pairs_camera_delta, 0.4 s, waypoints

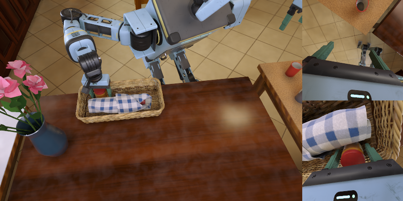R -238 -26 900, 2 60 80, -100 1 2, 74. L 631 -345 837, 2 56 83, -90 38 -24, 110. Base. Camera 760, -2 -56 -83

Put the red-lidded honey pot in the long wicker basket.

R: position x=-1 y=-23 z=-33 rotation rx=-0.5 ry=-0.3 rz=-0.4 grip=+3 | base forward=+0 left=+0 turn_left=+0.0
